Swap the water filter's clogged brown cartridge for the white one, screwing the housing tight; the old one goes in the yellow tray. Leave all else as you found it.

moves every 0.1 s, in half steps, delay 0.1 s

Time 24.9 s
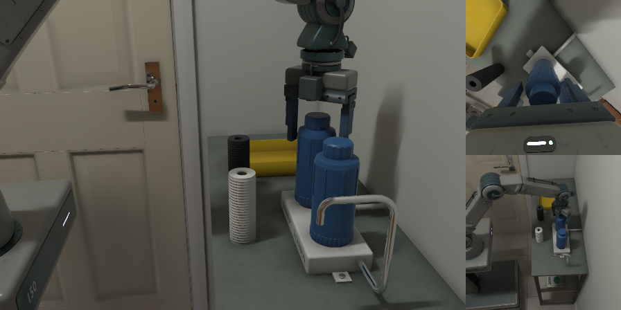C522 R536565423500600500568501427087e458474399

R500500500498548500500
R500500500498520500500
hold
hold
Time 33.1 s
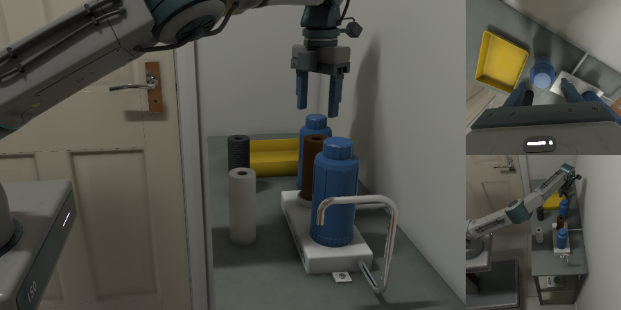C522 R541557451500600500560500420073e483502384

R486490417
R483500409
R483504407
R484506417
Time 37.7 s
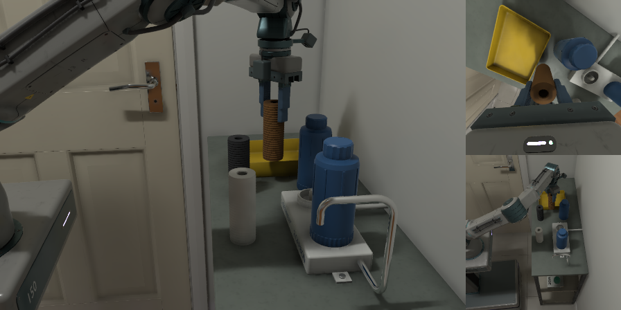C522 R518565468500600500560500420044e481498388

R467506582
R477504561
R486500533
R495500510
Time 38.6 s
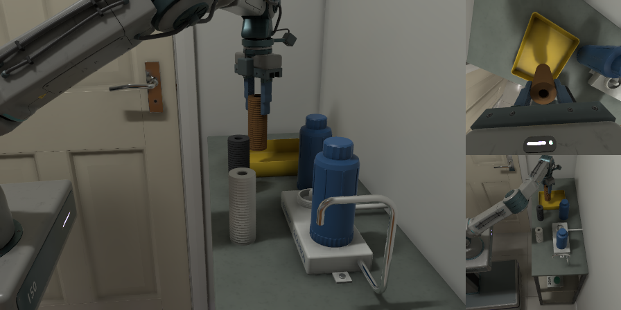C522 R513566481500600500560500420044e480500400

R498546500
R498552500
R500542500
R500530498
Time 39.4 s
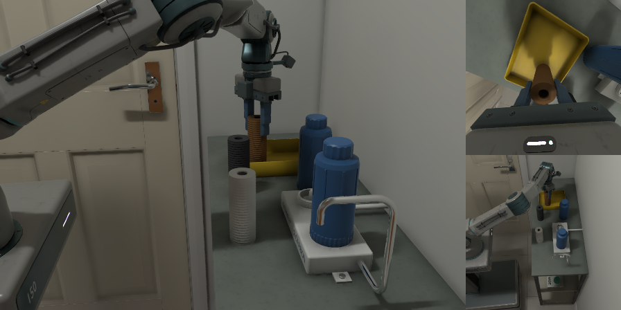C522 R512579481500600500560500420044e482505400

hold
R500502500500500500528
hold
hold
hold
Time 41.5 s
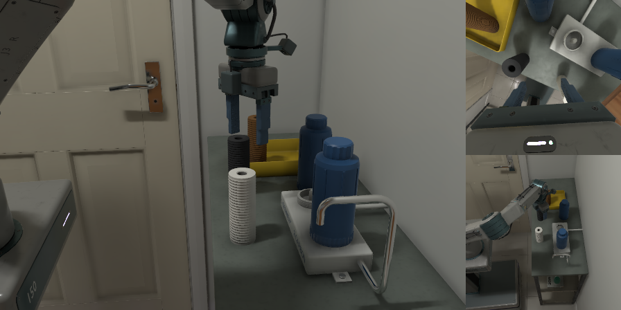C522 R505565424500600500560500420072e463483347

R489506411
R490502429
R494502456e478504465
R497500482
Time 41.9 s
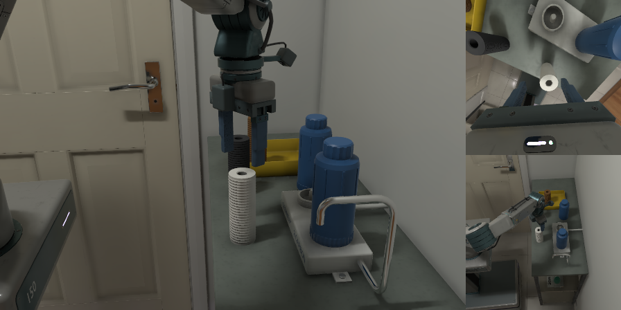C522 R503566407500600500560500420072e455482336

R500500496
hold
hold
R502526500
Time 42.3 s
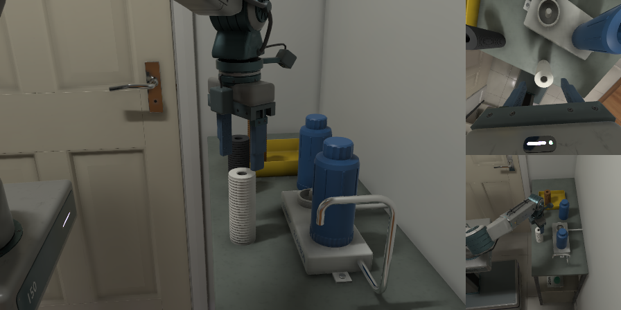C522 R503566406500600500560500420072e455482336

R502550500
R502556500
R500546500
R500534500
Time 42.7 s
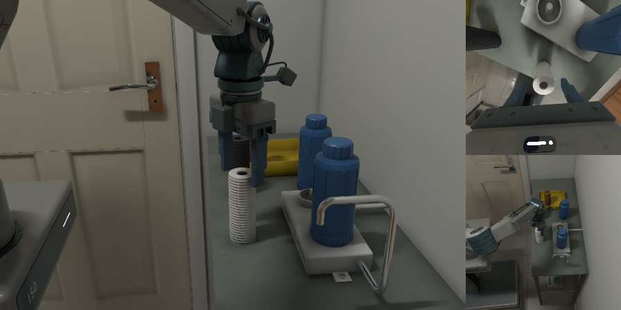C522 R503575406500600500560500420072e459486336

R500522500
R500512500
hold
hold
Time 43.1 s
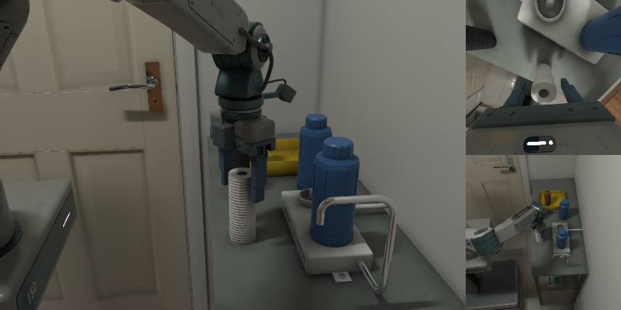C522 R503580405500600500560500420072e460487336

R500498500500500500467
hold
hold
hold
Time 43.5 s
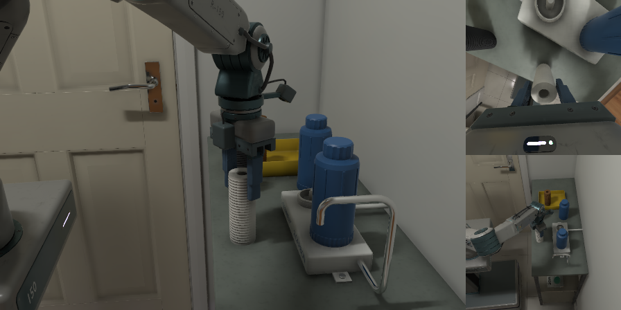C522 R503579405500600500560500420042e460487336

hold
R500500500500500500495
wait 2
R502474500
R508448504
R529436516
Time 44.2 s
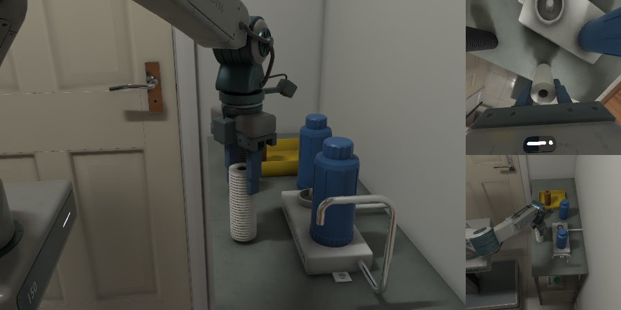C522 R504574406500600500560500420043e458485336

R557440529
R578456540
R586470545
R590482545e559538553
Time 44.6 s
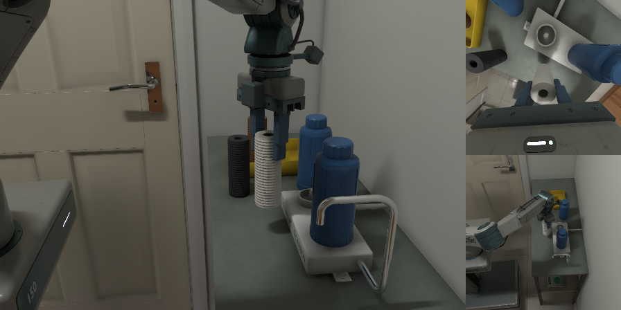C522 R519563414499600500560500420043e466487345

R588490545
R574496538
R553498527
R527500513
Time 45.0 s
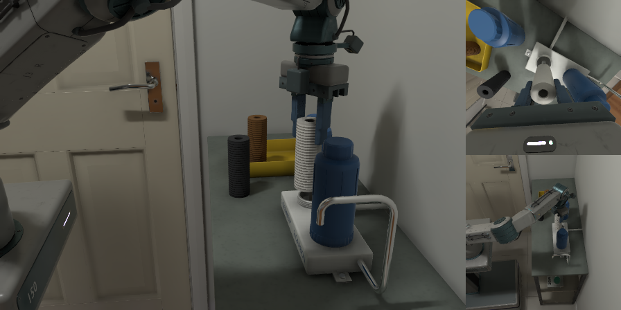C522 R535562422499600500560500420043e476495356

hold
hold
hold
hold
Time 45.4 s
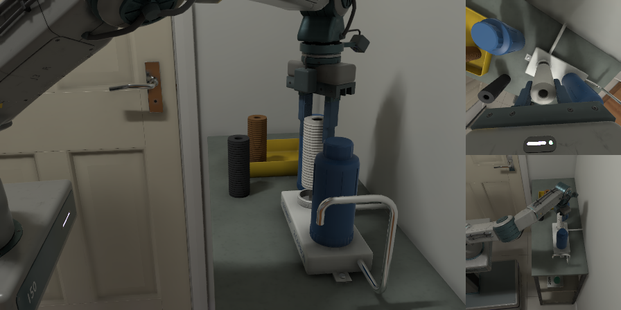C522 R536562422500600500560500420043e477495357

R500516500
R502534498
R502536498
R500530500
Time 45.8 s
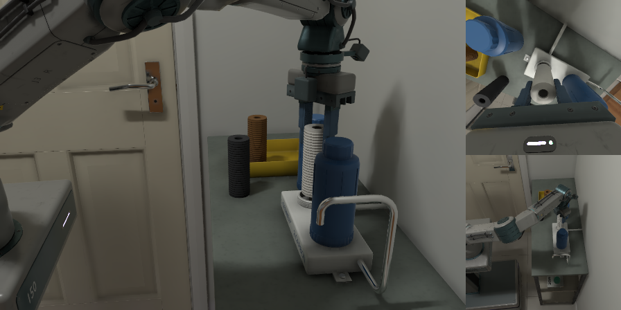C522 R536568422500600500560500420043e478497357

R498522500
R500516500
R500508500
hold
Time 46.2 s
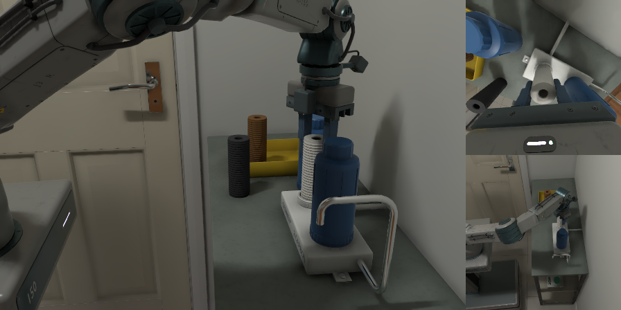C522 R536571422500600500560500420043e479499357

hold
R500504500500500500530
hold
hold
hold
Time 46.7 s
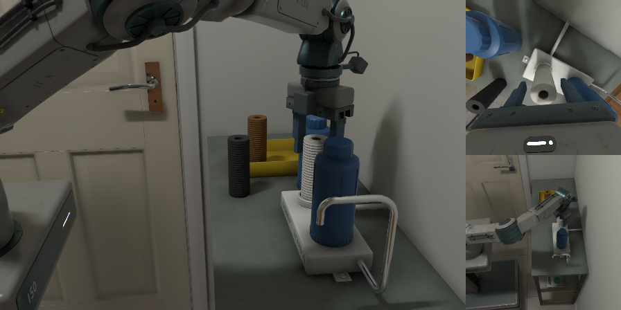C522 R536571422500600500560500420073e479499356

R500484500500500500514
R500458500
R502440506e493484510
R503438520e499488520
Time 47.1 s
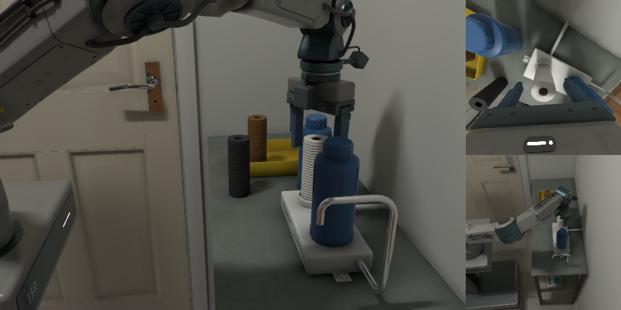C522 R536565422500600500560500420087e477496357

R509452547
R514470579
R517488599
R518498603
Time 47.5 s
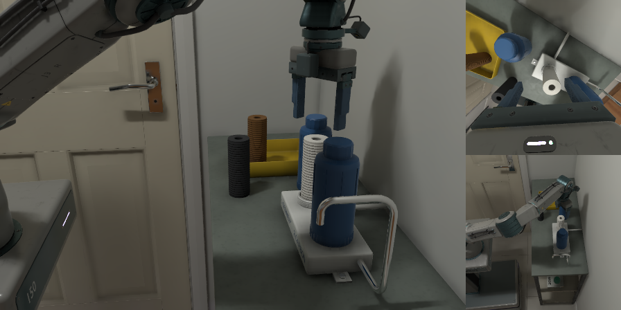C522 R538556435500600500560500420087e481497371

R517502591
R512502573
R507500546
hold
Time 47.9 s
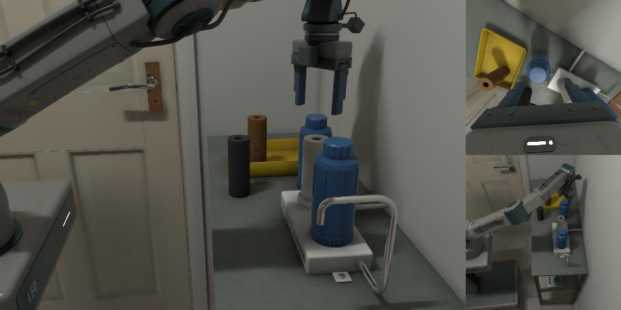C522 R541557453500600500560500420087e483502388

R500500502
hold
hold
R500524500
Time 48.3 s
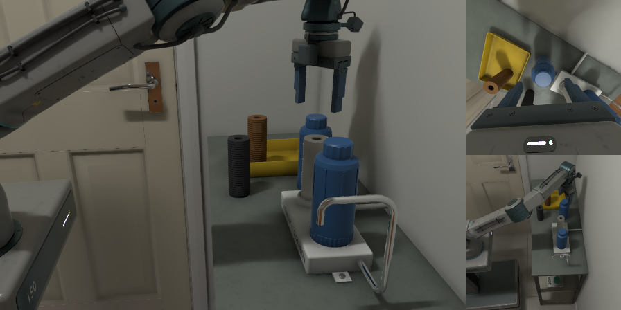C522 R541557454500600500560500420087e483502388

R500548498e513522489
R500562498
R500562500
R498550500
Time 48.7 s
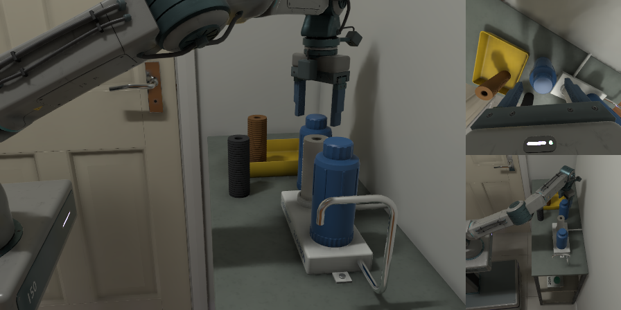C522 R542567454500600500560500420087e486507386

R500538500
R500526498
R498518500
R500508500
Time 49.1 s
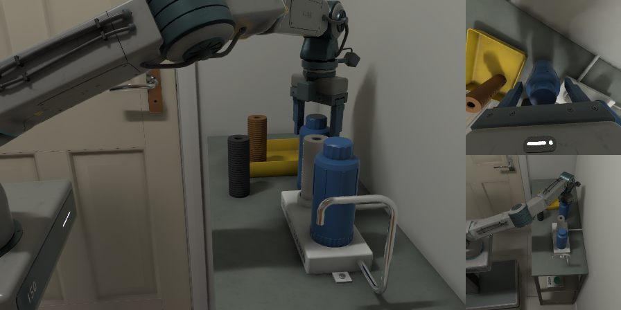C522 R541575454500600500560500420087e487509385

hold
R500500500
R500500500500500500460
R500500500500500500460
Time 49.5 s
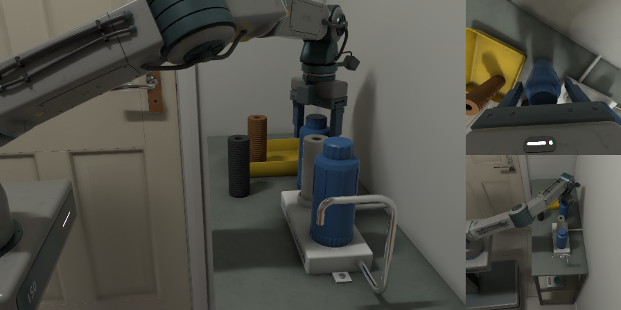C522 R541576454500600500560500420084e487510385

R500500500500500500460
R500500500500500500490
R500500500500500500490
R500500500500500500490
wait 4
R500474500
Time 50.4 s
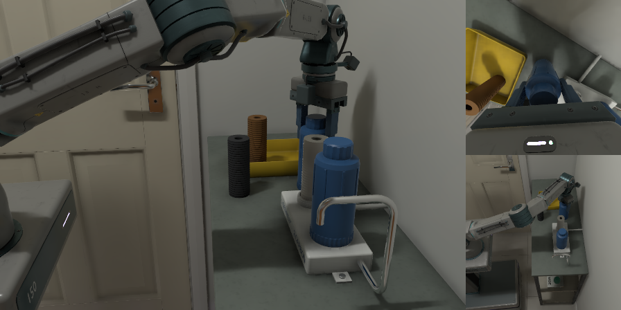C522 R541575454500600500560500420066e487510385

R500448500500502500500
R498422498500504500500
R498408494500506500500e486470505
R499400488500506500500
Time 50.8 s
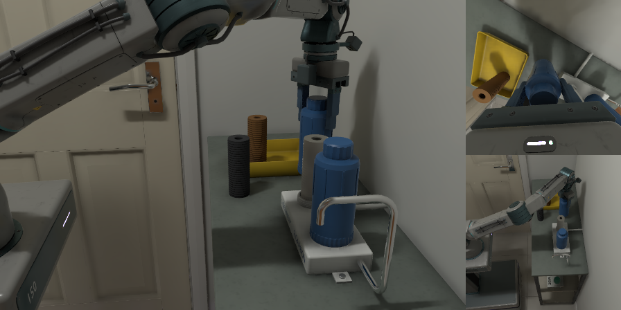C522 R541560454500600500558500418066e484504386

R497404480500506500500
R494408470498506500500
R492412458498506500500
R491426439500506500500
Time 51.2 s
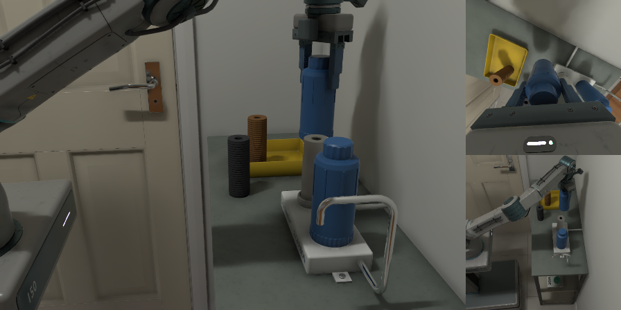C522 R540540447500600500554500416066e479495385

R488444423500506500500
R485468413500506500500e478470423
R483488411500506502500e476478419
R486500425500504502500
